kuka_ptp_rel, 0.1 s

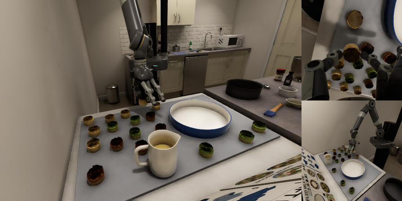R joints 26 26 35 127 -35 37 -30, 481 43 117, 3 2 -100, 67 74 4, 48, tips 0 -37 176, 30 118 162, 0 34 178, -30 118 162. Torso joints 859. Base. Camera 1183 153 435, -90 -9 -43, -8 100 -4

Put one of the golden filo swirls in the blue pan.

PTP_REL {A1 -2.74, A2 1.09, A3 -0.23, A4 -2.53, A5 -0.49, A6 1.70, A7 1.42}
GRIP(33.2)
